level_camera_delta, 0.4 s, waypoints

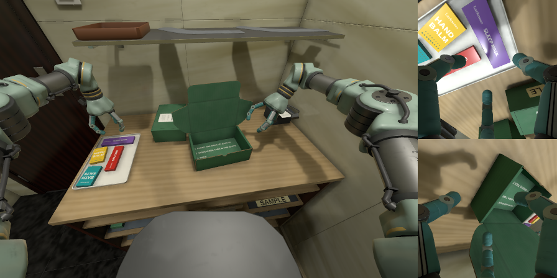R 220 388 504, -49 86 -15, -82 -51 -25, 86, tips 0 -51 146, 44 26 146, -44 25 146. L -437 404 505, 1 100 0, -22 0 98, 74, tips 0 49 147, 37 -22 147, -37 -22 146. Base. Head 0 43. Camera 518, 0 69 73, 100 0 0

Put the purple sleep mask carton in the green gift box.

R500500500500500500501t500500499i500500500m500500500 L486545508500508501503t500498500i503498500m497498500 B500500500
